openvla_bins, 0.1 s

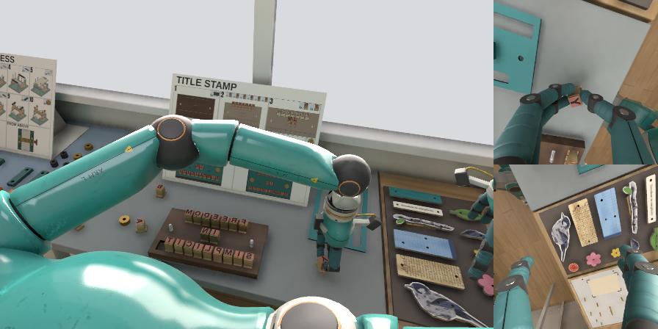R 415 137 602, -2 78 63, 52 -53 68, 126, tips 0 -74 146, 12 73 147, -12 73 147. L 171 202 715, 0 78 63, -4 62 -78, 9, tips 0 14 145, 12 -9 145, -12 -15 146. Base. Camera 1451, 1 -78 -63

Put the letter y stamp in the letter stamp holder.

128 128 128 128 128 128 255 128 128 128 128 128 128 128 128 128 118 122 125 126 111 111 20 128 128 128 128 127 128 128 128 128 128 128 128
